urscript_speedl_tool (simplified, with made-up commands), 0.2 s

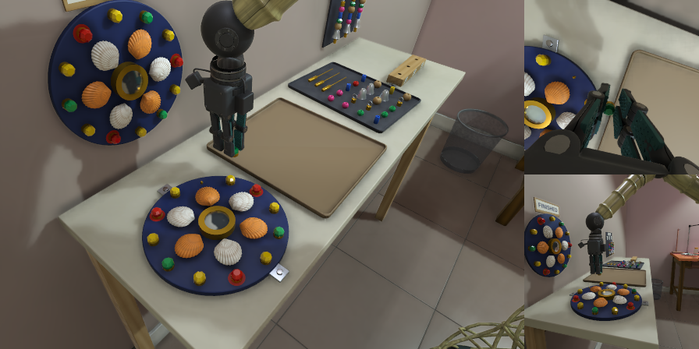R -42 445 567, 0 100 0, 61 0 80, 18. Base. Camera 523, 4 69 73, 100 -6 0

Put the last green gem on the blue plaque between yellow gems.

speedl(in_tool([0.059, -0.224, 0.020, -0.03, 0.03, 0.12]), a=5)
rq_move(255)
set_base([0.000, 0.000, 0.00])
